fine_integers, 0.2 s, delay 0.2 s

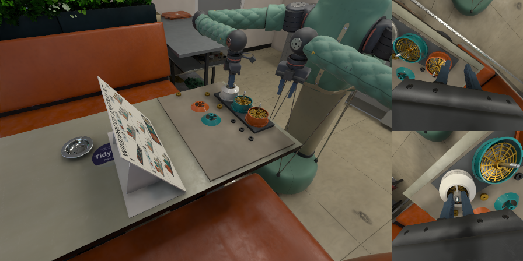R 579 -183 852, 0 0 -100, 51 86 0, 17. L 527 81 912, 0 0 -100, -25 97 0, 34. Base. Camera 1242 450 1351, -43 -60 -68, -82 57 1
57939,-18313,85179,-8382,-30241,26,1740,52681,8137,91242,3923,-31127,-8,3361,0,0,0

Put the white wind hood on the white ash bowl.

57894,-18266,84820,-8374,-30231,24,3640,55289,4979,90483,3923,-31133,-12,3361,-1,2,1
